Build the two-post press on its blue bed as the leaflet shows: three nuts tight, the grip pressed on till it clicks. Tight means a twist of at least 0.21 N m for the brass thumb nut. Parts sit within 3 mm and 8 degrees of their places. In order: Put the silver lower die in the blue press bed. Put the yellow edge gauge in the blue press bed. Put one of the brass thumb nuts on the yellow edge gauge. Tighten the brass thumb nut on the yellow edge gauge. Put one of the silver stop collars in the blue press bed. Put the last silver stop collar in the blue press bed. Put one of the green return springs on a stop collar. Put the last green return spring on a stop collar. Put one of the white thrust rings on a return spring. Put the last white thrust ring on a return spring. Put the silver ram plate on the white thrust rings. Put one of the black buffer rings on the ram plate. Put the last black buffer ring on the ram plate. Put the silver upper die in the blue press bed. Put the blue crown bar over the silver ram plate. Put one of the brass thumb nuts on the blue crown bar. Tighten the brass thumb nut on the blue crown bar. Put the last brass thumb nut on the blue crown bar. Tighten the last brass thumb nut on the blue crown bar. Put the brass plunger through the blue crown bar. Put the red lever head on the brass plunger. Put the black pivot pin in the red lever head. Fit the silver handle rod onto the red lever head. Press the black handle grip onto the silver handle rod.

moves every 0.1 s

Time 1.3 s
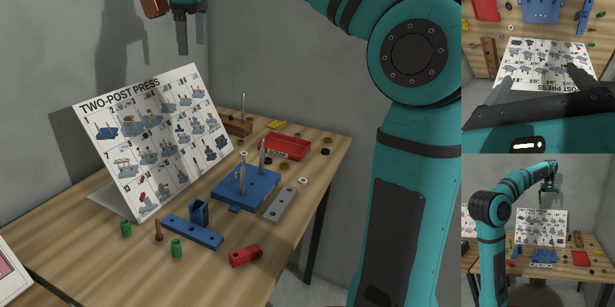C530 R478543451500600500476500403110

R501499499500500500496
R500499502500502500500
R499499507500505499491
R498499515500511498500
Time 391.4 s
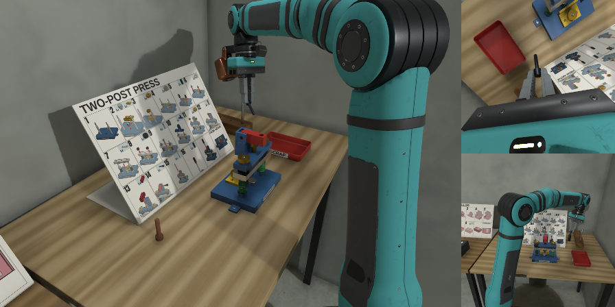C530 R515589483505596472424485437013

R509499473487522494500
R509500474487521495500
R508500474486521496500
R507500474486521497500
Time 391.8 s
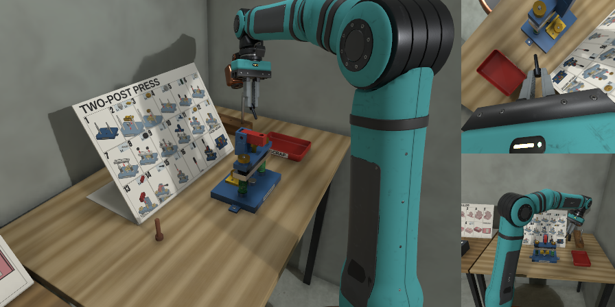C530 R517590473501590456409483462013

R506500474486522498500
R506500474486522499500
R506501473485522499500
R506500474485522500500
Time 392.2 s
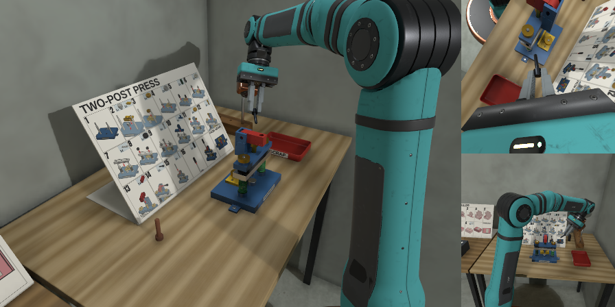C530 R519590465490582443403480488013

R505500474485522501500
R505500475486521503500
R504501474486521504500
R503501475487521505500
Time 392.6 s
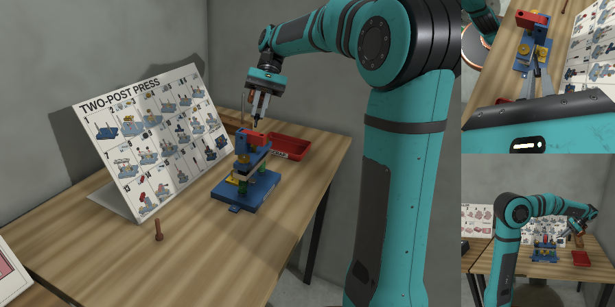C530 R520591458474572435404477514013

R502501475487522505500
R501500476487522506500
R500500476488521507500
R497500477490517506500
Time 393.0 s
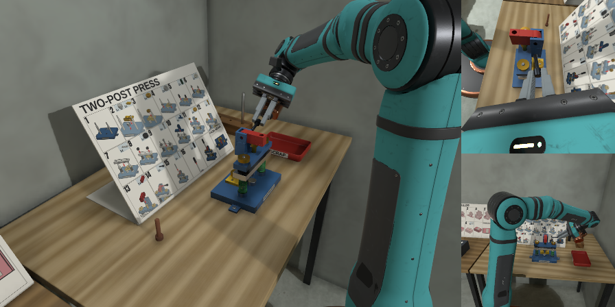C530 R520592450454560435411475539013

R495499479493513505500
R495499485
hold
hold
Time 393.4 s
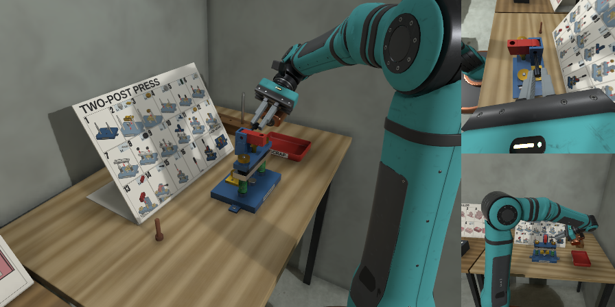C530 R519592446447555436416474548013

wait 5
R500498498
R499498497
R498498495
R497499492
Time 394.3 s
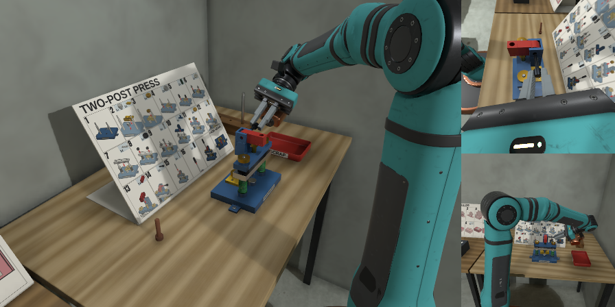C530 R518592445447555436416474548013

R493499484
R489499477
R487499475
R489499477
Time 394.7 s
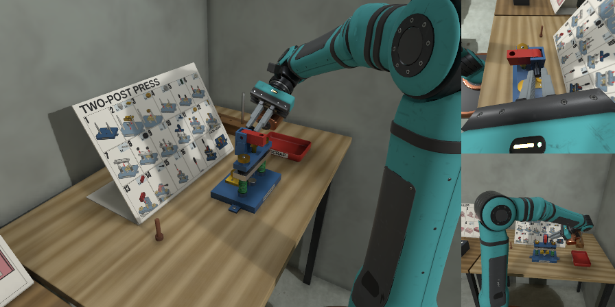C530 R515592439447555436416474548013

R493499485
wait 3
R500499498500500500514
R501499498500500500512
hold
hold
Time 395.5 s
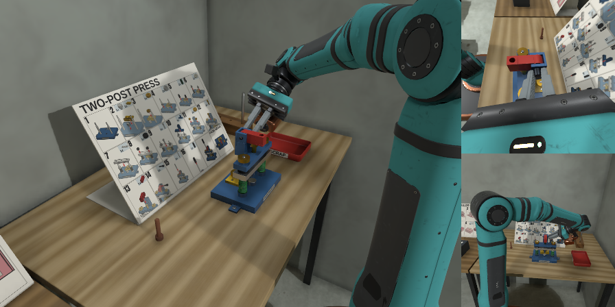C530 R513592437447555436416474548014

hold
hold
R500499499
hold
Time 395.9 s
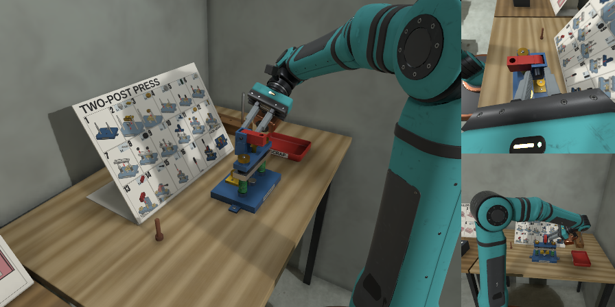C530 R513592436447555436416474548025

hold
hold
R504498505
R507498513501500499500
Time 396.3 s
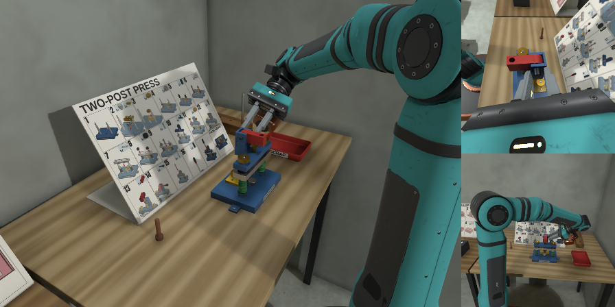C530 R514592437447555436416474548025

R509493528505501495500
R509489541510501490500
R506484552515502486500
R504482558517503484500
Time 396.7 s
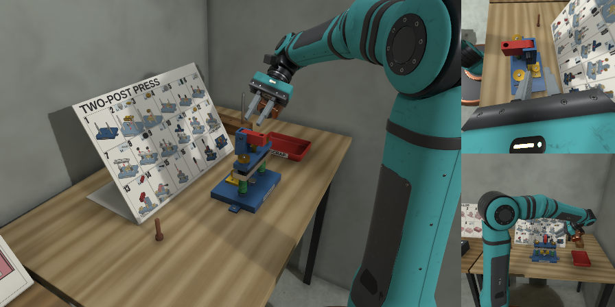C530 R516589450452567443414478546025

R501482561518503483500
R499482563518504482500
R497483564518504482500
R496484564518505482500
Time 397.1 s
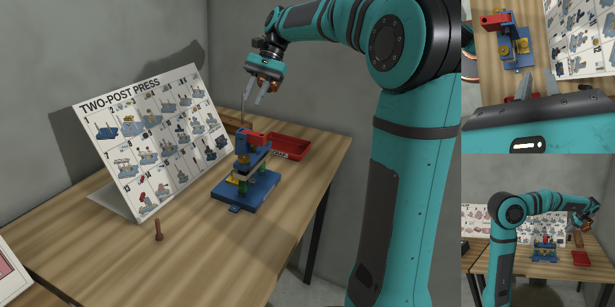C530 R516584470465584459413486546025

R496485564518505483500
R495487565518506483500
R495489566518506483500
R494493566518506483500
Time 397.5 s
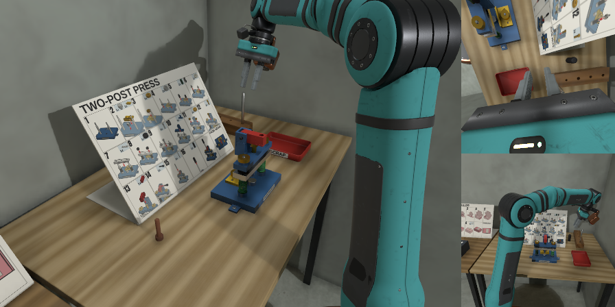C530 R514580491480595477413494550025

R494501565519506483500
R494509560518506484500
R496518545515506486500
R498522529512504490500
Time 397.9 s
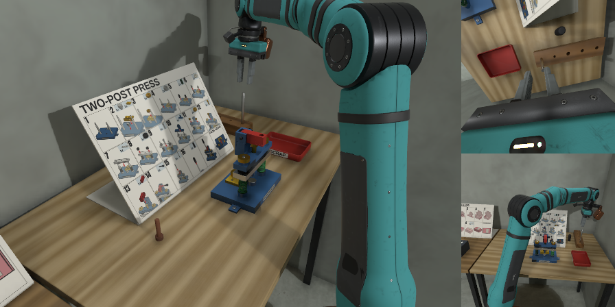C530 R513583509496600495416499555025

R500518514508503494500
hold
R501503501
hold
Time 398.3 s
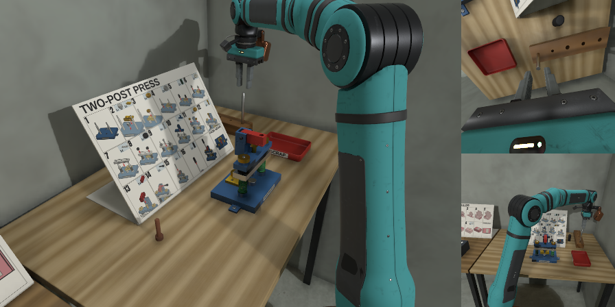C530 R513587511500600500417500556025

hold
hold
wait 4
R500510499
R499521499
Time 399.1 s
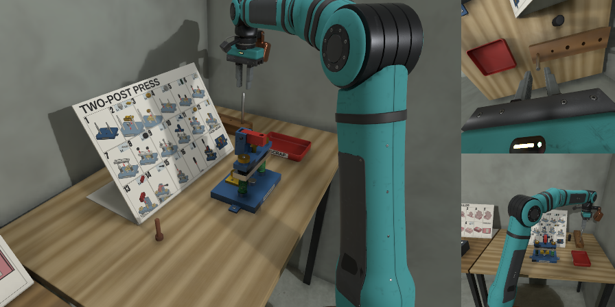C530 R513588511500600500417500556025

R499533499
R500537499
R500540498
R501539498
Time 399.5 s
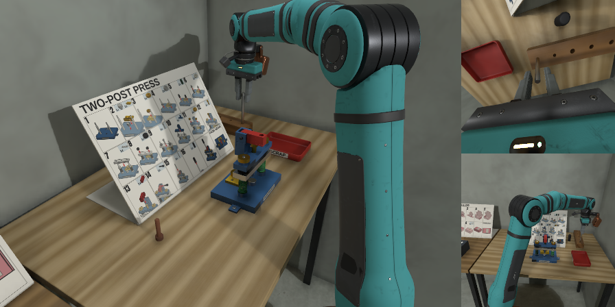C530 R512601511500600500417500556025

R500536498
R501529499
R501519499
hold
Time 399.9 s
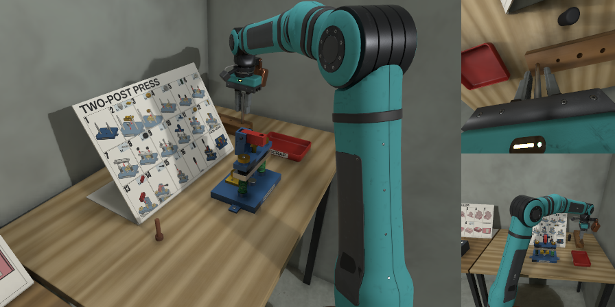C530 R512609511500600500417500556025

R501502499500500500500
R500499499500500500475
hold
hold
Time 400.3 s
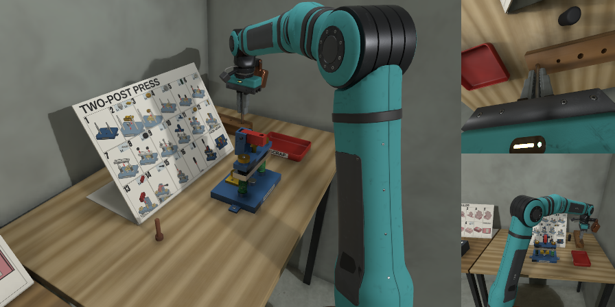C530 R512610511500600500417500556009

hold
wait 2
R501489499
R501479499
R501464499
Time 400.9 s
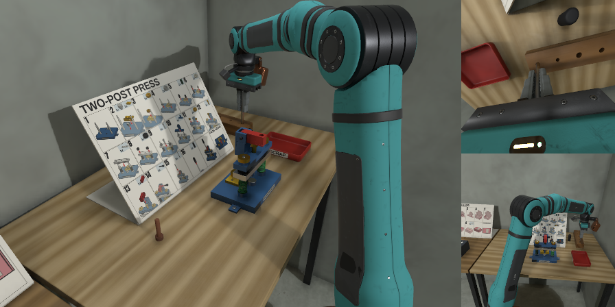C530 R512607511500600500417500556009

R501456499
R501458499
R500465499
R500478499
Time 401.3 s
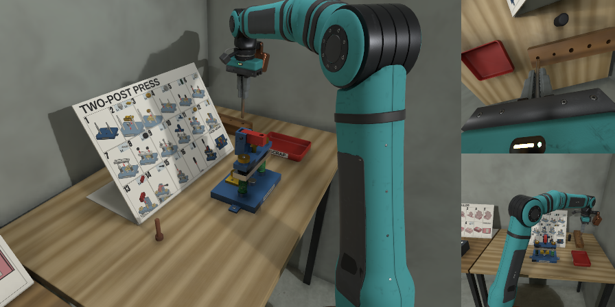C530 R512595511500600500417500556009

hold
hold
R501497499
hold
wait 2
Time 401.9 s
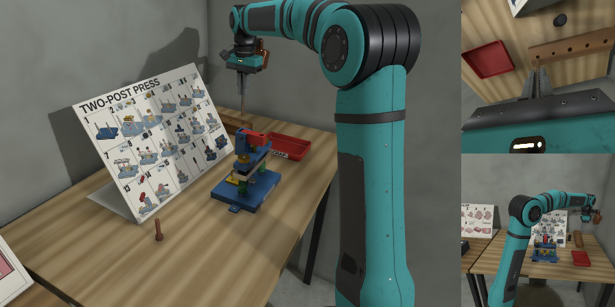C530 R512594511500600500417500556009

R502492488
R503486476
R505477459
R506471446
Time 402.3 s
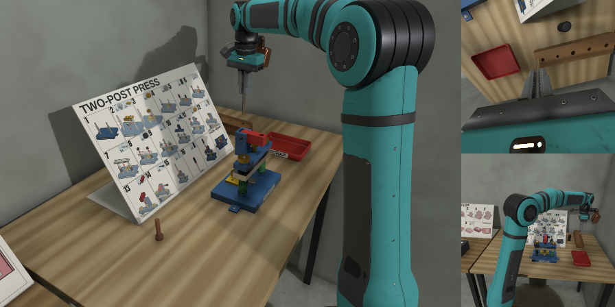C530 R513590504500600500417500556009

R507469437
R507468432
R508469430
R508471430499499500500
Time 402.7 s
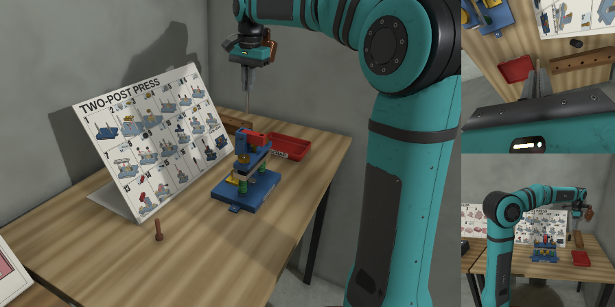C530 R515580483500600501417499556009

R508472429499498500500
R508473429
R508474428500497500500
R508475428500497500500
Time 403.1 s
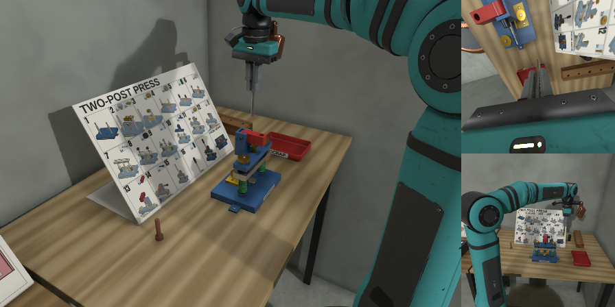C530 R517572461500600500416500554009

R508476427500497500500
R508478427500497500500
R509481427499497500500
R508485430499497500500
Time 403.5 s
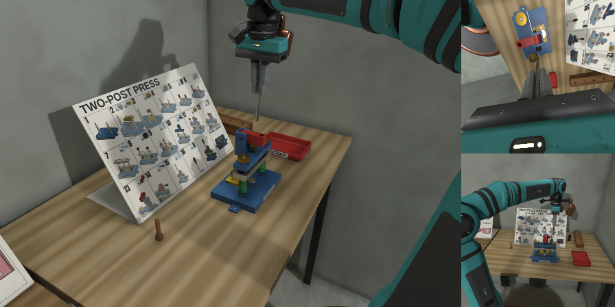C530 R519566439500600501414500551009

R507495443
R505505459500498500500
R503508478
hold
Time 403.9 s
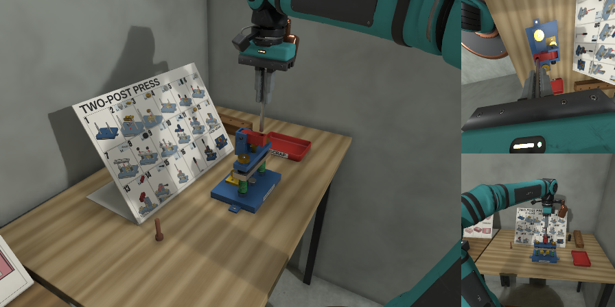C530 R520567426500600500413500550009

hold
hold
R501499499
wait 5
R501500500499500500500
R500502500
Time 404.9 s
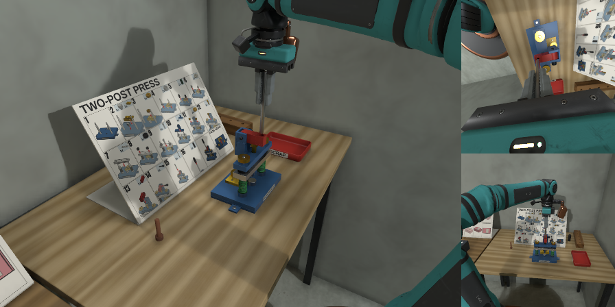C530 R520567426500600500413500549009

R500504500
R500506500
R501509500
R501513499
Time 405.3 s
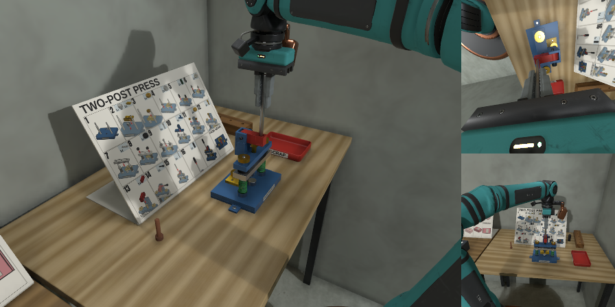C530 R520569426500600499413500549009

R501514499
R501513499
R501508499
R501504499
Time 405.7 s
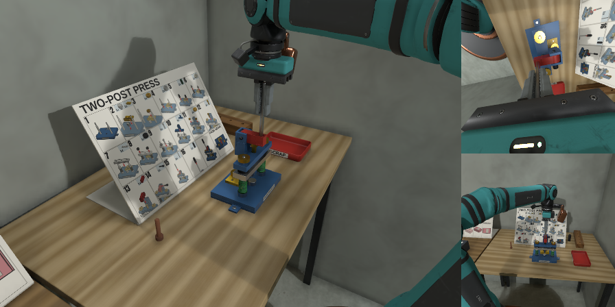C530 R520574426500600499413500549009

hold
hold
hold
hold
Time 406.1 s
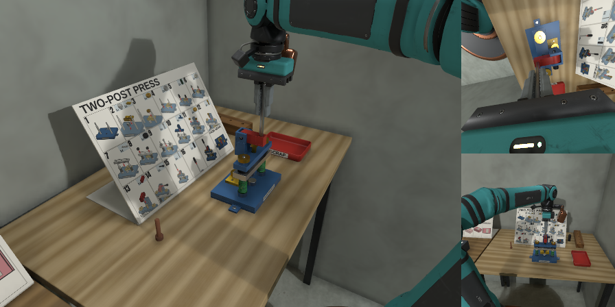C530 R520574426500600499413500549009

R501500500500500500514
R501500500500500500510
hold
hold
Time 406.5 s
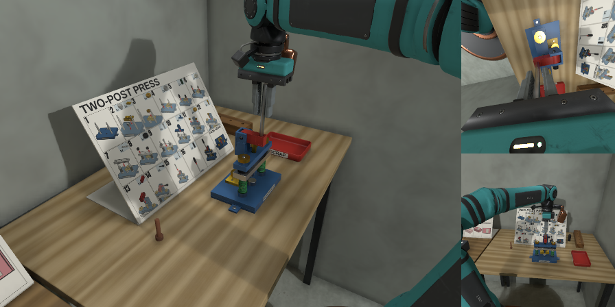C530 R520574426500600499413501549019

hold
hold
hold
hold
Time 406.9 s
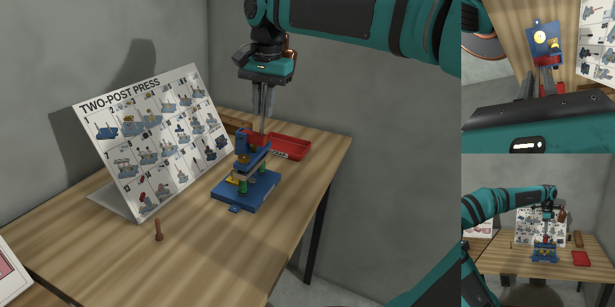C530 R520574426500600499413500549019

R501491499
R501481499
R501467499
R500456499
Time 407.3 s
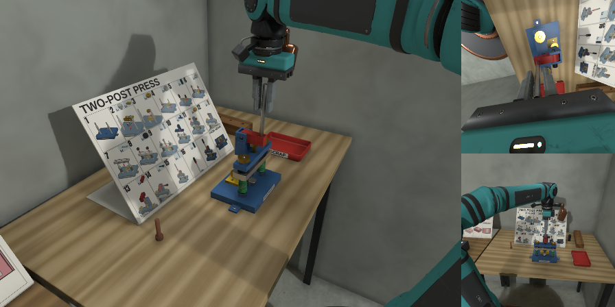C530 R520570426500600499413500550019

R500448499
R500446503499501500506
R495460519498504501500
R488479539496508503508
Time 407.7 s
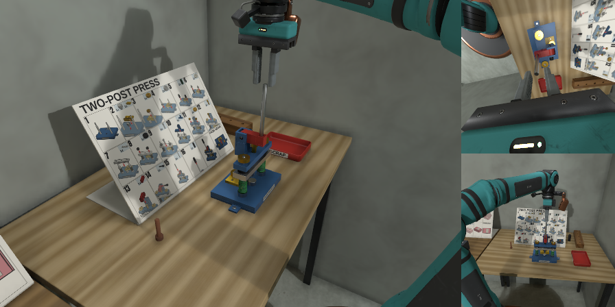C530 R520556426500600499413501550025

R482501555494511504500
R480515563493513504506
R480523564493514505500
R480527563494514505504
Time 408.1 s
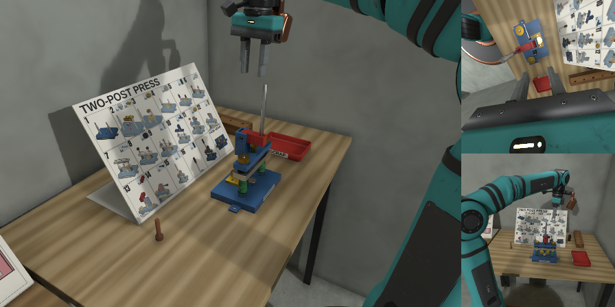C530 R514557445495600492421501561037

R479530562495514506500
R478532561495514506500
R478534560495514506500
R478535559495514506500
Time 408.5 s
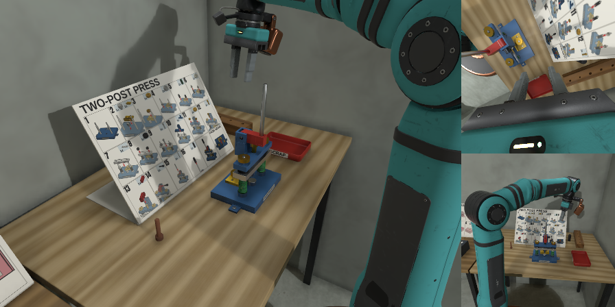C530 R507567465488598488431500572041

R477537557495514506500
R477538556496514506500
R477540554496514506500
R476542553497513507500
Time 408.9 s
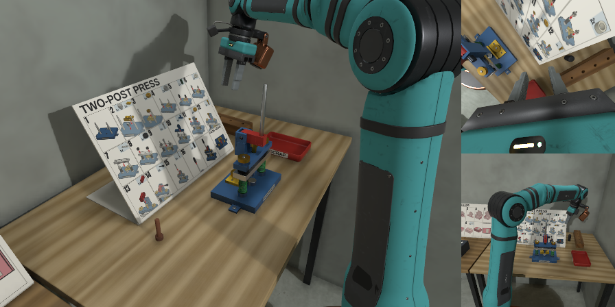C530 R500579483479597485443501582041

R475545551497513507500
R475548548497513507500
R475552542498510505500
R476554535
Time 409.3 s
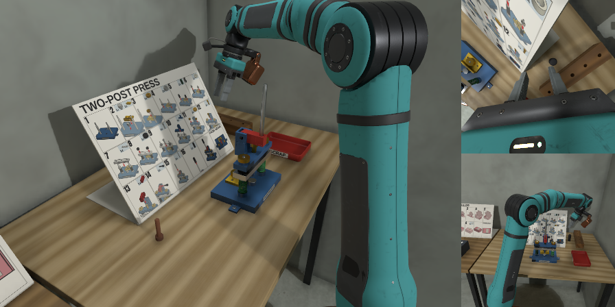C530 R492594499471594484454501589041

R480549525
R485540515
R492525506
R497513501
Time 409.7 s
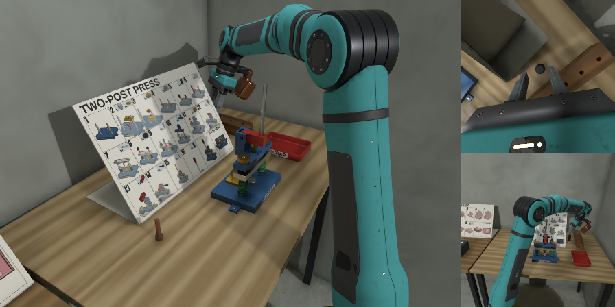C530 R486608506469594485456500590041

hold
hold
hold
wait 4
R499508499
